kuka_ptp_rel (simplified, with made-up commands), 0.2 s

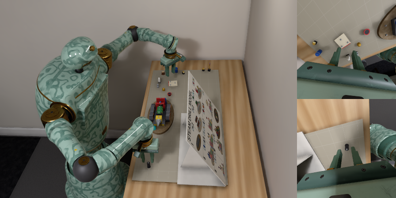R joints 104 44 -95 114 -123 104 -63, 467 -180 65, 0 -1 -100, -98 -18 0, 29. L joints 92 82 -74 113 135 -125 -139, 418 431 109, -6 3 -100, -56 -83 1, 35. Torso joints 233. Base. Camera 835 -980 1152, -29 71 -64, 95 30 -10

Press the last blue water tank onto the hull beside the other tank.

R: GRIP(30.0)
L: PTP_REL {A1 -2.52, A2 4.05, A3 0.77, A4 -6.83, A5 -3.36, A6 5.01, A7 -4.09}
